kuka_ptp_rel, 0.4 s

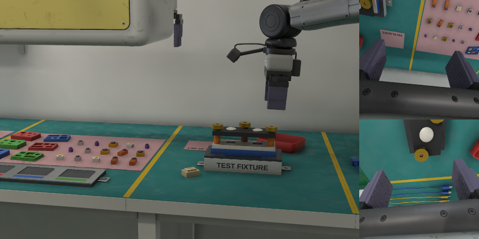R joints 69 63 -87 114 76 -78 139, 443 -310 168, -1 4 -100, 100 6 -1, 94. L joints 83 13 -84 102 84 -96 89, 448 -35 295, 0 0 -100, 0 100 0, 94. Torso joints 402. Base. Camera -658 -294 369, 96 18 -22, 18 -98 0

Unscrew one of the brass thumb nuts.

R: PTP_REL {A1 4.58, A2 -1.51, A3 -6.12, A4 -0.14, A5 -0.94, A6 0.79, A7 8.02}
L: PTP_REL {A1 0.14, A2 0.00, A3 0.12, A4 0.02, A5 0.17, A6 -0.12, A7 0.02}
SET_torso({t1 -1.7})
